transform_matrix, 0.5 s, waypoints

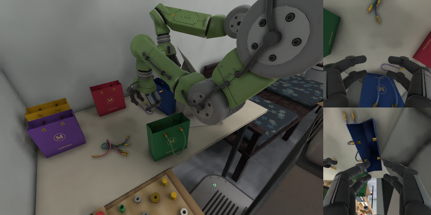R 465 -2 193, -28 6 -96, -22 -98 0, 30, tips 19 -24 146, 18 23 147, -18 23 146, -18 -23 146. L 446 165 112, 10 1 -99, 98 19 10, 43, tips 18 30 130, 18 -30 131, -18 -30 130, -18 30 130. Base. Camera -17 477 509, 60 -54 -59, -67 -74 -2
right matrix: 0.935 -0.220 -0.276 0.465 -0.212 -0.975 0.060 -0.002 -0.283 0.002 -0.959 0.193; gripper: 0.030; thumb: 0.019 -0.024 0.146; index: 0.018 0.023 0.147; middle: -0.018 0.023 0.146; ring: -0.018 -0.023 0.146
left matrix: -0.191 0.976 0.100 0.446 0.982 0.191 0.013 0.165 -0.006 0.101 -0.995 0.112; gripper: 0.043; thumb: 0.018 0.030 0.130; index: 0.018 -0.030 0.131; middle: -0.018 -0.030 0.130; ring: -0.018 0.030 0.130
base: 0.000 0.000 0.000

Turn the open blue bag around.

right matrix: 0.492 -0.861 -0.126 0.468 -0.843 -0.508 0.177 0.022 -0.216 0.019 -0.976 0.208; thumb: 0.018 -0.024 0.147; ring: -0.018 -0.022 0.147
left matrix: -0.509 0.861 0.009 0.423 0.861 0.509 0.012 0.277 0.006 0.014 -1.000 0.051; middle: -0.018 -0.030 0.131
